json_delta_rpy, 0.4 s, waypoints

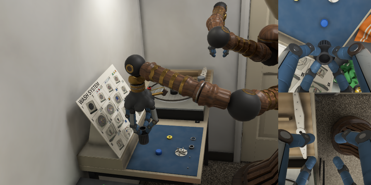R 361 -391 1048, 0 0 -100, -63 78 0, 68, tips 0 -43 179, 44 1 178, 0 44 179, -44 0 179. L 734 460 1015, -1 0 -100, -93 36 0, 30, tips 0 25 178, 25 0 178, 0 -25 178, -25 0 178. Camera 507 1494 1679, 19 -88 -43, -98 -17 -10

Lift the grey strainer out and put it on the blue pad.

{"right": {"position": {"x": -0.1, "y": 0.0, "z": -0.2}, "thumb": {"thumb_x": 0.0, "thumb_y": -0.8, "thumb_z": 0.2}, "index": {"index_x": 0.0, "index_y": -0.1, "index_z": -0.1}, "middle": {"middle_x": 0.6, "middle_y": -0.6, "middle_z": 0.0}}, "left": {"position": {"x": 10.2, "y": 26.2, "z": -63.7}, "rotation": {"roll": 0.2, "pitch": -0.4, "yaw": 0.0}, "grip": 0.08, "thumb": {"thumb_x": 0.0, "thumb_y": -20.0, "thumb_z": -11.4}, "index": {"index_x": -29.9, "index_y": -0.6, "index_z": -18.0}, "middle": {"middle_x": 0.1, "middle_y": 29.2, "middle_z": -17.3}, "ring": {"ring_x": 29.2, "ring_y": -0.1, "ring_z": -18.2}}}
